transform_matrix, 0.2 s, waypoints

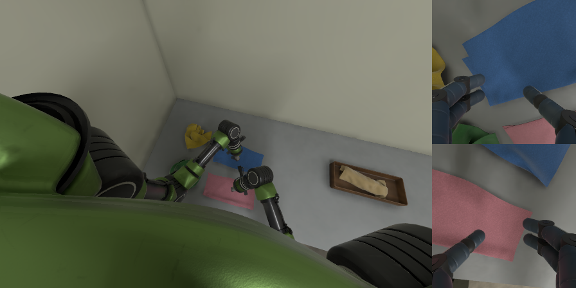R 258 -80 881, 12 -18 -98, 50 -84 22, 50, tips 0 -34 146, 12 33 146, -12 33 147. L 415 48 881, 12 18 -98, -49 -84 -22, 50, tips 0 34 146, 12 -33 147, -12 -33 146. Base. Head 18 66. Camera 89 18 1707, 39 13 -91, 30 -95 0
right matrix: 0.857 0.502 0.118 0.258 0.516 -0.837 -0.182 -0.080 0.007 0.217 -0.976 0.881; gripper: 0.050; thumb: 0.000 -0.034 0.146; index: 0.012 0.033 0.146; middle: -0.012 0.033 0.147
left matrix: 0.861 -0.494 0.118 0.415 -0.508 -0.842 0.183 0.048 0.009 -0.218 -0.976 0.881; gripper: 0.050; thumb: 0.000 0.034 0.146; index: 0.012 -0.033 0.147; middle: -0.012 -0.033 0.146
base: 0.000 0.000 0.000
head: 0.310 1.145

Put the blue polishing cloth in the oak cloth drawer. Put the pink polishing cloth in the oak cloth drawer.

right matrix: 0.937 0.345 0.061 0.247 0.350 -0.928 -0.125 -0.061 0.013 0.139 -0.990 0.877
left matrix: 0.940 -0.336 0.066 0.423 -0.342 -0.931 0.130 0.030 0.017 -0.144 -0.989 0.877; middle: -0.012 -0.033 0.147
